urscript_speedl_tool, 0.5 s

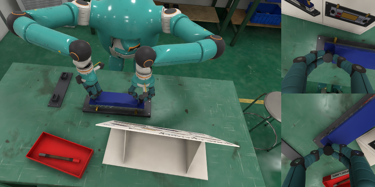R -178 651 470, 0 100 0, 77 0 -64, 19, tips 0 -20 145, 12 17 146, -12 16 146. L 41 651 455, 1 100 0, -100 1 -6, 19, tips 0 20 145, 12 -16 146, -12 -17 146. Base. Camera 757, 5 81 59, 100 -6 0

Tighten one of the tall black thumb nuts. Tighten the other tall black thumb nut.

speedl(in_tool([-0.001, 0.001, 0.001, 0.00, 0.01, 2.06]), a=5) # right
rq_move(246) # right
set_thumb([0.000, 0.000, 0.000]) # right
set_index([0.000, 0.000, 0.000]) # right
set_middle([0.000, 0.000, 0.000]) # right
speedl(in_tool([0.000, 0.001, 0.000, 0.01, 0.00, 2.06]), a=5) # left
rq_move(246) # left
set_thumb([0.000, 0.000, 0.000]) # left
set_index([0.000, 0.000, 0.000]) # left
set_middle([0.000, 0.000, 0.000]) # left
set_base([0.000, 0.000, 0.000])
